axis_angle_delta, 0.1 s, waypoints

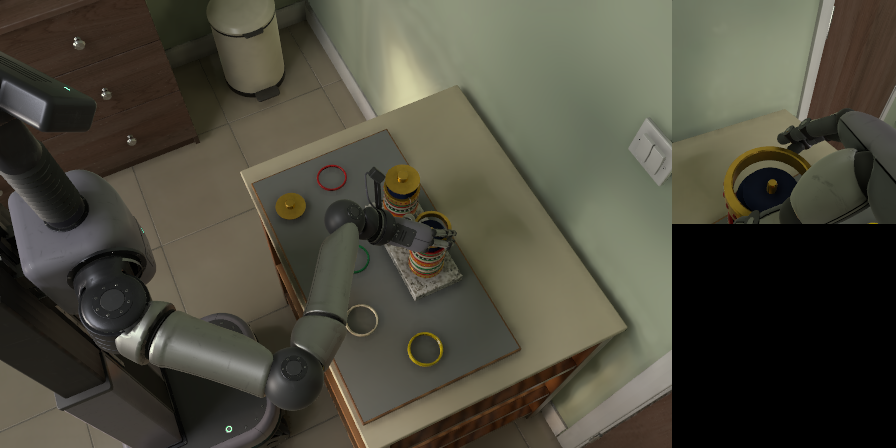R 620 -143 998, 59 31 -75, 53 -84 7, 68, tips 13 1 105, 20 82 106, 5 80 105, -8 36 47. Base. Camera 272 -633 2117, 15 45 -88, 92 -39 -5

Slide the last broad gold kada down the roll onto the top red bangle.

position: 0.0 0.0 -2.2; rotation: 0.88 -0.34 0.32 0.2; gripper: 5.3; thumb: 0.0 0.6 0.0; index: 0.0 0.0 0.1; middle: 0.0 -0.6 0.0; ring: 0.0 -0.1 0.1
base: 0.0 0.0 0.0
